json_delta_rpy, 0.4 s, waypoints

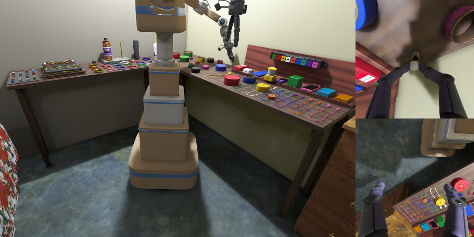R 307 -339 1035, 0 0 -100, 0 100 0, 126, tips 0 -74 146, 0 74 147. L 531 426 791, 39 4 -92, -10 100 0, 17, tips 0 16 146, 0 -17 146. Base. Camera 82 -1216 1142, 1 87 -49, 100 1 3

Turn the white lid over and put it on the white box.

{"right": {"position": {"x": 0.0, "y": 0.1, "z": 0.0}, "index": {"index_x": 0.0, "index_y": -0.1, "index_z": 0.0}}, "left": {"position": {"x": 4.0, "y": 1.9, "z": -6.8}, "rotation": {"roll": 0.0, "pitch": 0.0, "yaw": 1.4}, "grip": 0.02, "thumb": {"thumb_x": 0.0, "thumb_y": -2.9, "thumb_z": -1.0}, "index": {"index_x": 0.0, "index_y": 3.9, "index_z": -1.2}}, "base": {"forward": 0.1, "left": 0.0, "turn_left": 0.0}}
